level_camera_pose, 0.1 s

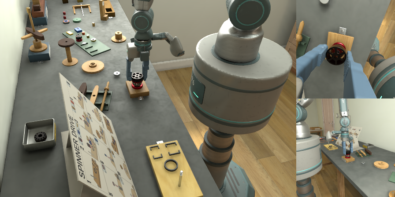R -10 635 912, 1 100 0, 98 -1 20, 47. Base. Camera 704, 1 64 77, 100 -2 0
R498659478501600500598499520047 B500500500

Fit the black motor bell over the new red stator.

R498661478501600500598499520037
